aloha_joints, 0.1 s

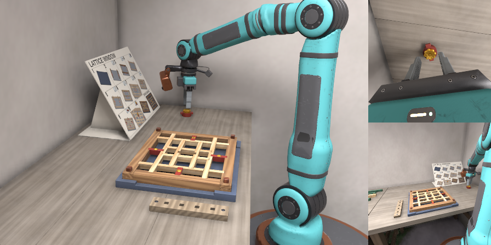R joints 42 -3 114 0 68 -55, 472 -364 855, 0 0 -100, -24 97 0, 45. Camera 398 1089 1264, 5 -95 -32, -100 -7 4
[0.724, -0.045, 1.986, 0.001, 1.194, -0.967, 0.41]

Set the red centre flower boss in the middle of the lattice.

[0.723, -0.043, 1.996, 0.001, 1.183, -0.966, 0.41]
